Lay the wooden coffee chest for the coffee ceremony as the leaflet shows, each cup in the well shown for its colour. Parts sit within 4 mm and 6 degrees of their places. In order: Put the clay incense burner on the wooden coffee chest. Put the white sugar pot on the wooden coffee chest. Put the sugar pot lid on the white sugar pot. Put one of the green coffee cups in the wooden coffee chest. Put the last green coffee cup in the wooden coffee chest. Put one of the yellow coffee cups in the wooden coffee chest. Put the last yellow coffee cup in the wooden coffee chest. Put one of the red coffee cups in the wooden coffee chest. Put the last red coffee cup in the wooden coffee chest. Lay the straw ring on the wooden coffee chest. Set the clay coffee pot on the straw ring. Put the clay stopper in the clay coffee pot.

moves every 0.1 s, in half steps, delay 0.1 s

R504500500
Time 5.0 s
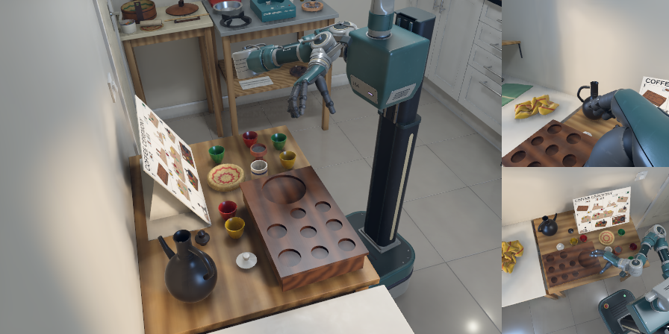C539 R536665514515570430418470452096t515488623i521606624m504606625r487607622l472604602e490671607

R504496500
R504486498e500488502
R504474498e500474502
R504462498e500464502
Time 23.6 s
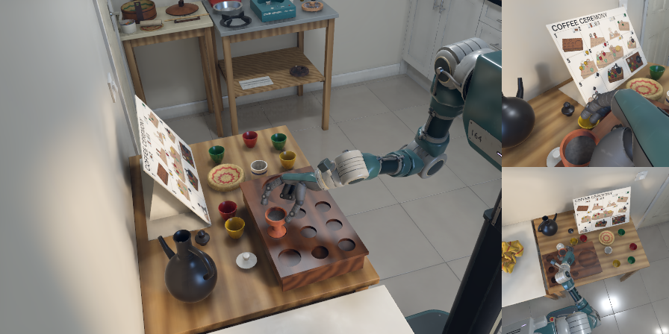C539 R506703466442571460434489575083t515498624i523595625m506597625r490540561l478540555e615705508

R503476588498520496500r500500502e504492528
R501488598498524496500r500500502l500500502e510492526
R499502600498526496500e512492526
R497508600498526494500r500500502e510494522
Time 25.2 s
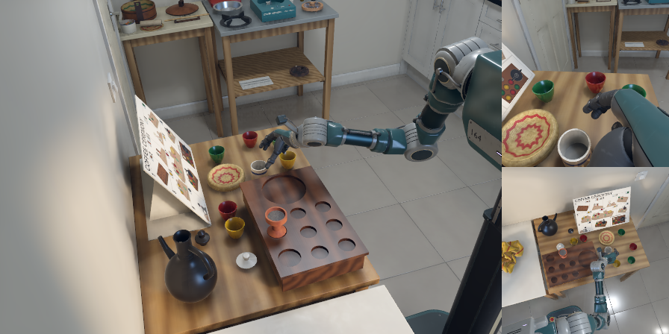C539 R499723542437578495492500600088t515495624i523598625m506598625r490540566l479539560e614701520

R498518506
hold
hold
hold
R492522498t500504500i500496500m500496500
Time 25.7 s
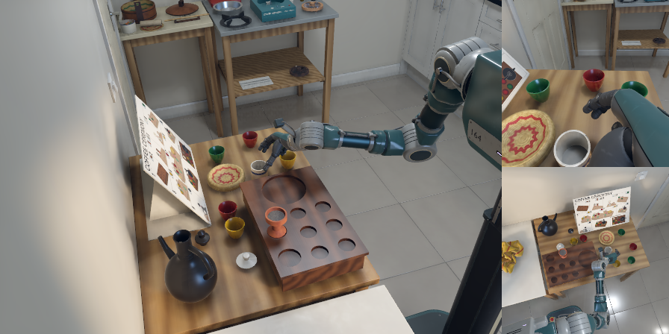C539 R499725542437578495492500600088t515495624i523598625m506598625r490540566l479539560e614701519

R484544498t500509500i500491500m500491500
R482550496t500513500i500487500m500487500
R488540496t500512500i500488500m500487500
R494522496t500512500i500488500m500488500
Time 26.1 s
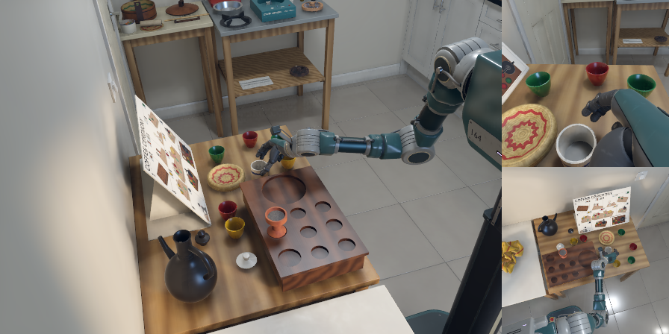C539 R495734542437578495492500600063t515507624i523586625m506586625r490540566l479539560e611702516

Rt500506500i500494500
Rt500504500i500498500m500499500r500500499l500500499
Rt501508500i500497500m500498500r500500497l500500497
Rt501511499i500495500m500497500
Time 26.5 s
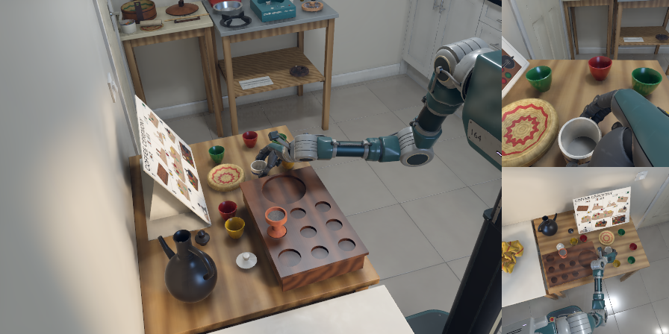C539 R495735542437578495492500600053t515513624i523580625m506581625r490540565l479539559e611702516

Rm500496499r500500497
Rt500511499i500493499m500493499r500500497l501501498
Ri499492499l501501498
Rt500511499r500500497l501501498
Rr500501497l500500498
R502490498
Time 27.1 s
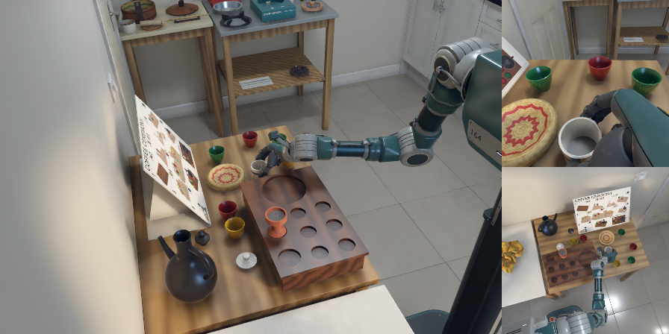C539 R495735542437578495492500600050t515514625i523579625m506579625r490540560l479541554e611702516

R502476498r500501497l500500498e498496510
R504458498e496496514
R506440494e496496514
R506424484t501512498r500501499l500501498e492496510
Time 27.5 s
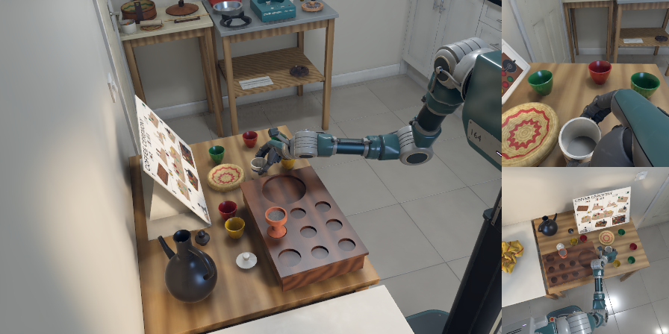C539 R495729542437578495492500600050t514514625i523579625m506579625r490541557l479541552e611702518

R506412470500498500500e488496506
R509412452500496500500e484498500
R513418436500496500500t502512499r499501499e484502492
R515428422500494500500e482504482
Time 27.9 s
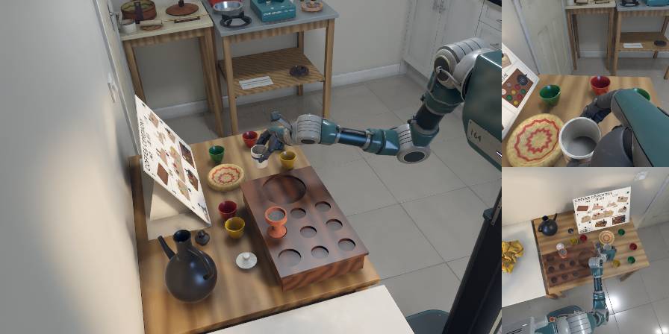C539 R497710532437578494491500600050t514514624i523579625m506579625r490542556l478541551e608701518

R517440412500494500500e482506474
R517452404500492500500e482508468
R519458400500492500500e482508464
R519464398500492500500e480508460
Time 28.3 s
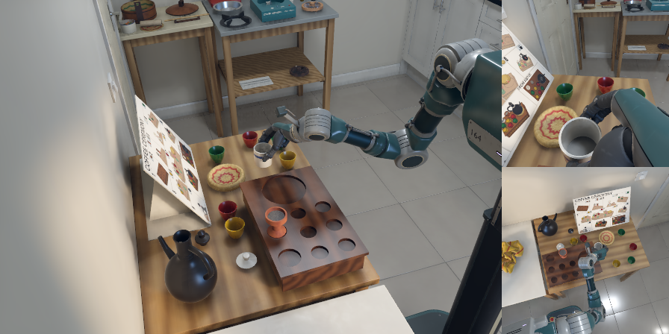C539 R500700515438578491486500599050t515514624i523579625m506579625r489543556l478542551e604703511

R519468398500492500500e480508456
R519472396500492500500e479508452
R519476396500492500500e481506450
R519480396500492500500e481504448
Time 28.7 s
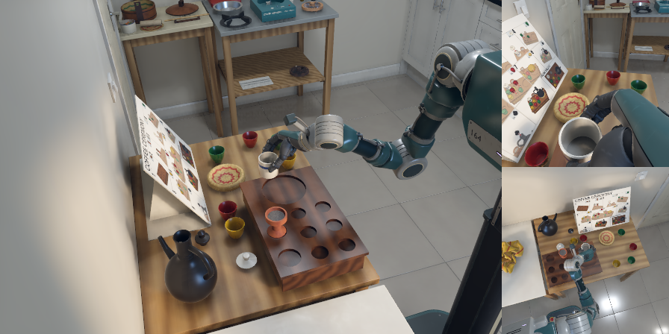C539 R504693491438578488480500598050t515514624i523579625m506579625r489543556l478542551e600705501

R521482394500492500500e483502446
R521486394498492500500e485500444
R521490394498492500500e487500442
R521494394500492500500e491498442
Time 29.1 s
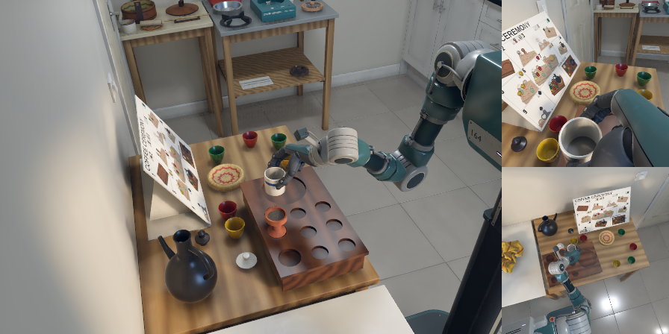C539 R507690471439578485476500597050t515514624i523579625m506579625r489543556l478542551e597705489

R521500394500492500500e495498444
R519512398500492500500e503498448
R519528402500492500500e504498464
R517544416t500512499i500494500e500498490
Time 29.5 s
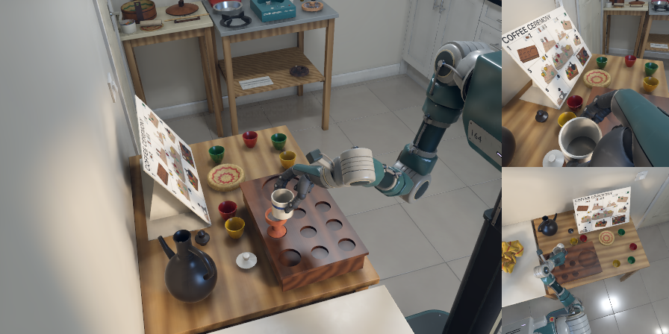C539 R511693446440578481470500595050t515514624i523579625m506579625r489543556l478542551e597704478

R513560440498496500500e506502504
R510566464498496500500e518506508
R508564480e522506510
R506552490
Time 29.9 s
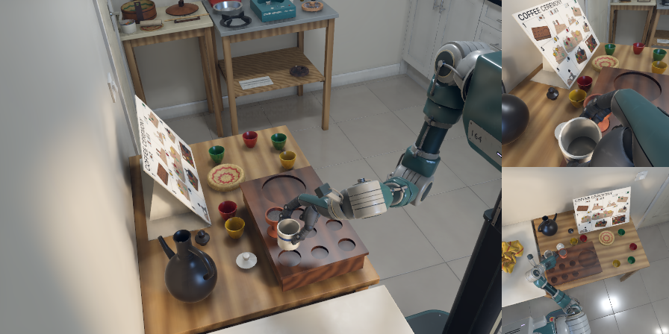C539 R513707437440578480468500595050t514514624i524579626m506579625r489543556l478542551e599705479

R504538496
R502524498
hold
hold
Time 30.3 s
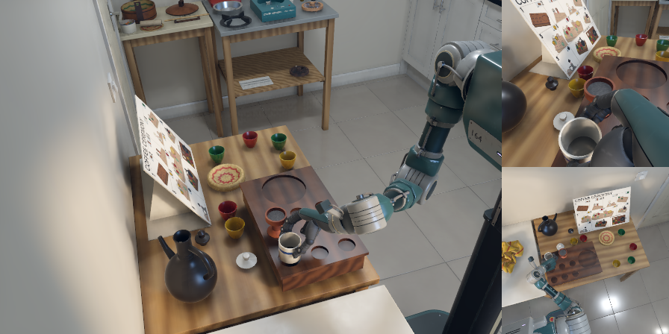C539 R513713436440578479468500595050t514514624i524579626m506579625r489543556l478542551e601705480

hold
R504500500
R504502502
R502506502
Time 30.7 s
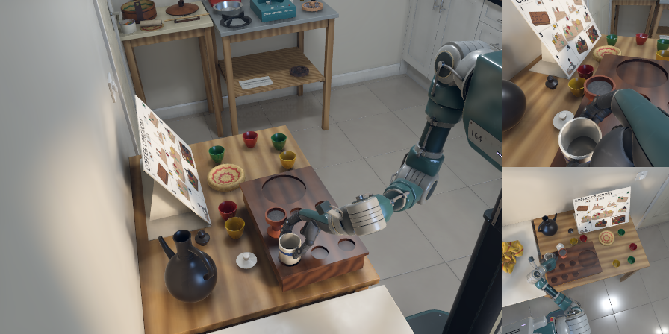C539 R513713437440578479467500595050t514514624i524579626m506579625r489543556l478542551e602706480

R502508500
R502510498
R504510498
R504510498
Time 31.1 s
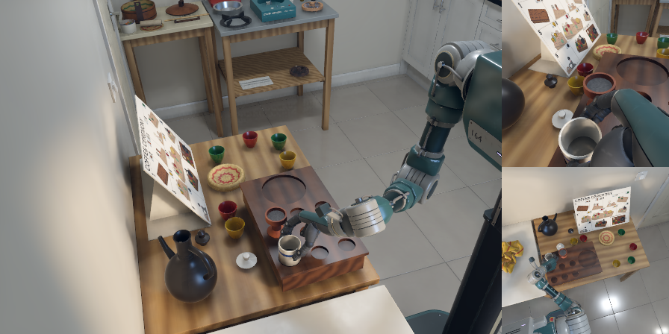C539 R513716437440578479468500595050t514514624i524579626m506579625r489543556l478542551e602706481

R502508500
R502506500t502512499i499494499
hold
hold
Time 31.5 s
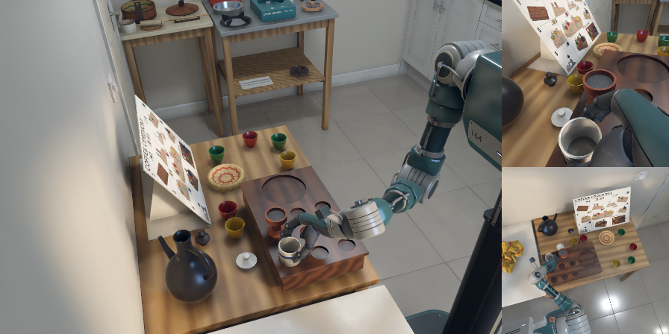C539 R513717437440578479467500595050t515514625i523579626m506579625r489543556l478542551e603706481

hold
Rt501506500i500497500m500497500
Rt499500500i500500501m500500501
Rt500499500i500501500m500501500
Rt500499500i500502500m500502500
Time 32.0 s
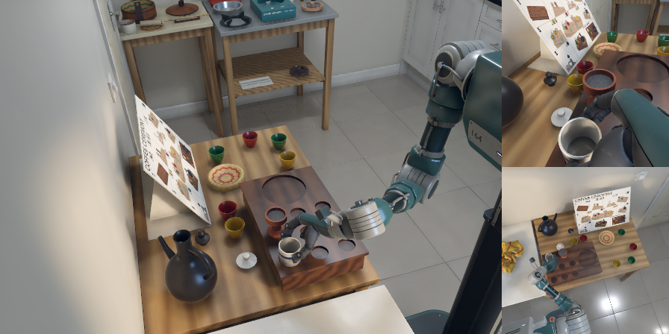C539 R513717437440578479467500595053t515512625i524580626m506580626r489543556l478542551e603706481

R502498498t500498500i500502499m500502499
R502496498t500497500i500503500m500503500
R506488500t500492500i500508500m500508500r500500503l500499503
R508474502t500488500i500513500m500513500r500499504
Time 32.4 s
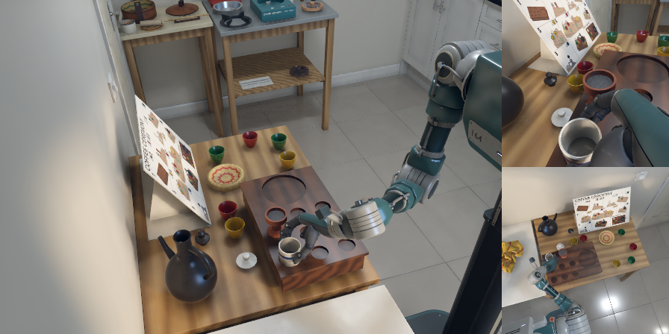C539 R513715437440578479468500595064t515507625i524586626m506586626r489542557l478541552e603706481

R512458502t500487500i500514500m500514500r501497505l501498506e490500498
R512446502r500498506l501499503e486498496
R510446500r500500504e486496492
R506454498r500501503l500500502
